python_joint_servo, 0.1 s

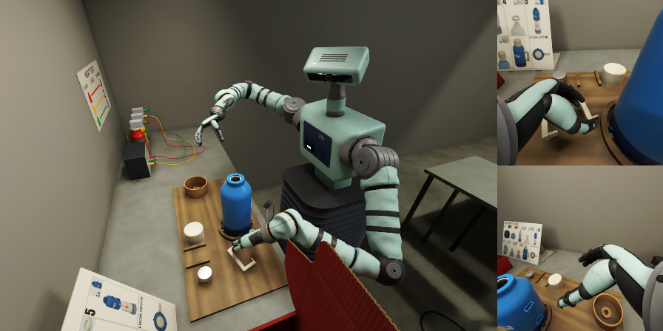R joints 79 85 -57 122 -107 44 -109, 504 -138 308, 1 73 -68, 100 -1 1, 73, tips 12 -4 105, 18 82 105, 4 82 105. L joints 20 47 -21 123 55 -72 100, 482 170 67, 12 -66 -75, -95 -30 11, 38, tips 12 -14 105, 18 -64 105, 4 -65 105. Torso joints 225. Base. Camera 640 661 707, -29 -79 -54, -94 34 1
right.servo_j([1.384, 1.480, -0.992, 2.123, -1.876, 0.764, -1.909])
right.gripper.move(0.073)
right.move_thumb(0.012, -0.004, 0.105)
right.move_index(0.018, 0.082, 0.105)
right.move_middle(0.004, 0.082, 0.105)
left.servo_j([0.353, 0.815, -0.359, 2.140, 0.967, -1.251, 1.751])
left.gripper.move(0.038)
left.move_thumb(0.012, -0.014, 0.105)
left.move_index(0.018, -0.064, 0.105)
left.move_middle(0.004, -0.065, 0.105)
torso.move(0.225)
base.move(0.000, 0.000, 0.000)

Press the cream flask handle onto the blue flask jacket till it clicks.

right.servo_j([1.364, 1.492, -0.983, 2.106, -1.814, 0.733, -1.962])
right.move_thumb(0.012, -0.004, 0.104)
right.move_middle(0.004, 0.083, 0.105)
left.servo_j([0.471, 0.877, -0.414, 2.107, 0.990, -1.435, 1.743])
left.move_index(0.018, -0.065, 0.105)
